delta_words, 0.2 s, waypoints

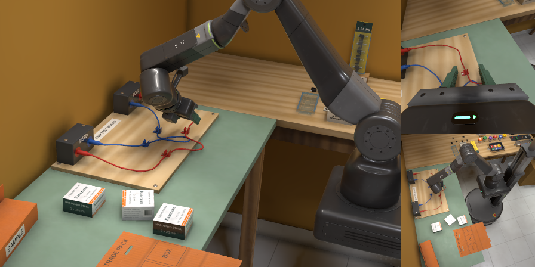R 1 791 1673, 37 66 66, 87 1 -50, 50. Base. Camera 1662, 2 45 89, 100 -5 0

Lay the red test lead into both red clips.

R right 31 up 37 near 61 tipaway 3 ccw 14 tipright 1 B500500500
